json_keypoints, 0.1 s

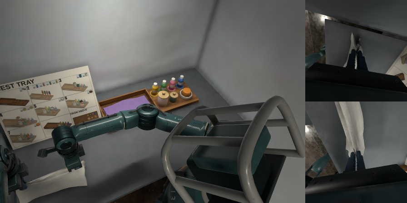R 507 88 108, 0 0 -100, 87 -49 0, 6. L 598 250 118, 0 0 -100, 87 -49 0, 7. Base. Camera 115 249 903, 31 -59 -74, -83 -55 8
{"right": {"points": [506.3, 87.6, 227.6, 495.3, 94.3, 107.6, 517.9, 81.4, 107.7]}, "left": {"points": [598.2, 249.7, 238.2, 610.0, 243.2, 118.1, 586.2, 256.7, 118.2]}, "base": [0.0, 0.0, 0.000]}

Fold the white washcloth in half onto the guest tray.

{"right": {"points": [504.1, 84.1, 250.6, 493.4, 90.3, 130.6, 515.1, 77.9, 130.6]}, "left": {"points": [590.5, 242.5, 260.2, 601.9, 236.4, 140.1, 578.8, 249.0, 140.2]}, "base": [0.0, -0.2, 0.000]}
